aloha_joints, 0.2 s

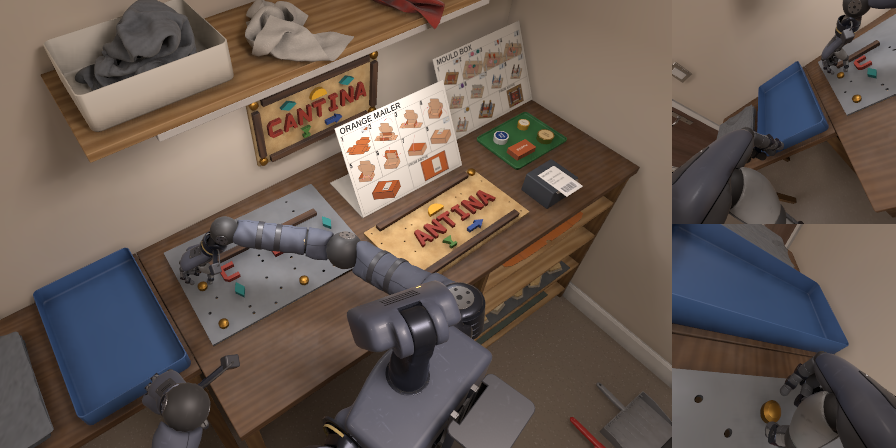R joints 80 2 -67 43 71 -61 -8, 715 44 45, 0 0 -100, 71 71 0, 21, tips 15 22 125, 15 71 125, 7 43 75, -10 40 67, -22 39 59. L joints 116 82 -68 135 97 -99 53, 360 301 253, 0 0 -100, -100 0 0, 96, tips 15 12 123, 21 -106 124, 4 -106 125, -13 -107 122, -28 -104 102. Torso joints 572. Base. Camera -139 368 1246, 45 -46 -76, -74 -67 -3
[2.022, 1.424, -1.190, 2.348, 1.687, -1.724, 0.927, 1.00, 0.015, 0.012, 0.123, 0.021, -0.106, 0.124, 0.004, -0.106, 0.125, -0.013, -0.107, 0.122, -0.028, -0.104, 0.102, 1.401, 0.028, -1.161, 0.751, 1.246, -1.071, -0.141, 0.21, 0.015, 0.022, 0.125, 0.015, 0.071, 0.125, 0.007, 0.043, 0.075, -0.010, 0.040, 0.067, -0.022, 0.039, 0.059, 0.572, 0.000, 0.000, 0.000]

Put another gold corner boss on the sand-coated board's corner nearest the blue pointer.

[2.021, 1.425, -1.190, 2.348, 1.687, -1.723, 0.926, 1.00, 0.015, 0.012, 0.123, 0.021, -0.106, 0.124, 0.004, -0.106, 0.125, -0.013, -0.107, 0.122, -0.028, -0.104, 0.102, 1.380, 0.025, -1.163, 0.742, 1.237, -1.050, -0.150, 0.21, 0.015, 0.022, 0.125, 0.015, 0.071, 0.125, 0.007, 0.043, 0.075, -0.010, 0.040, 0.067, -0.021, 0.040, 0.059, 0.572, 0.000, 0.000, 0.000]
